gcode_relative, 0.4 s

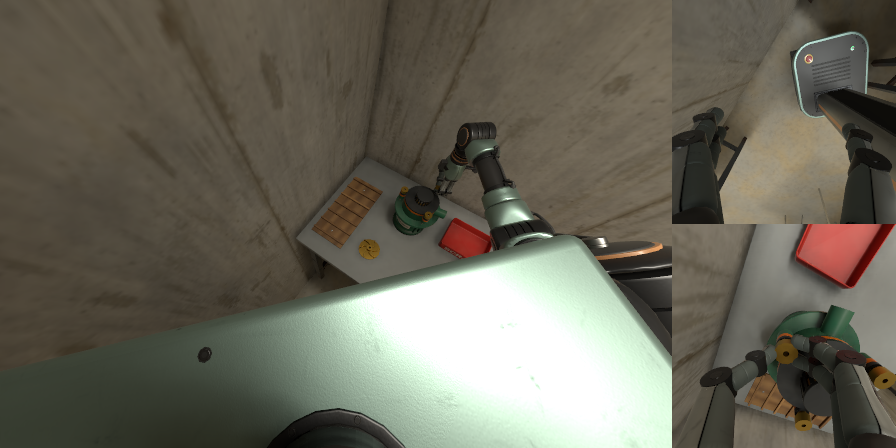R 487 -489 193, 0 0 -100, -94 34 0, 14, tips 0 -16 144, 12 15 146, -12 15 145. L 70 275 53, 0 0 -100, -27 -96 0, 126, tips 0 75 146, 12 -74 147, -12 -74 147. Base. Camera 112 -15 867, 42 -10 -90, -23 -97 0

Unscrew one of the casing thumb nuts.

T1 G91 G1 X-0.3 Y-0.7 Z4.5 A0.1 B0.1 C-6.7 S1.1
T1 M100 (thumb) 0.0 -19.6 8.7
T1 M100 (index) 0.0 14.2 5.7
T1 M100 (middle) 0.0 14.8 5.6
